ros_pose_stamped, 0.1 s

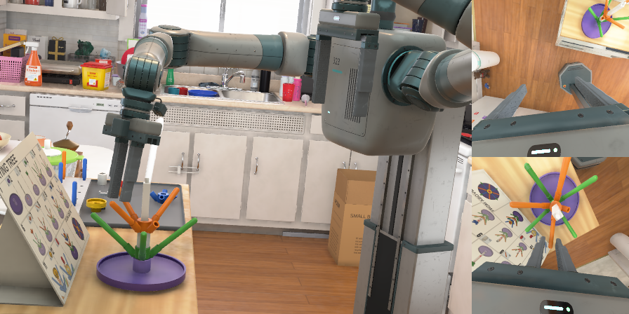R 707 56 1087, 18 12 -98, -44 90 3, 28. L 402 381 1343, 0 0 -100, 0 -100 0, 128. Camera 1136 1488 1519, -43 -88 -22, -90 42 9
right_pose: {position: {x: 0.7068, y: 0.0555, z: 1.0865}, orientation: {x: -0.222, y: 0.969, z: 0.038, w: 0.099}}
right_gripper: {position: 0.0275}
left_pose: {position: {x: 0.4023, y: 0.3805, z: 1.3430}, orientation: {x: 1.000, y: 0.001, z: -0.001, w: 0.000}}
left_gripper: {position: 0.1280}

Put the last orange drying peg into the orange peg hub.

right_pose: {position: {x: 0.7033, y: 0.0272, z: 1.1005}, orientation: {x: -0.222, y: 0.969, z: 0.038, w: 0.099}}
right_gripper: {position: 0.0315}
left_pose: {position: {x: 0.4026, y: 0.3806, z: 1.3429}, orientation: {x: 1.000, y: 0.001, z: 0.000, w: 0.000}}
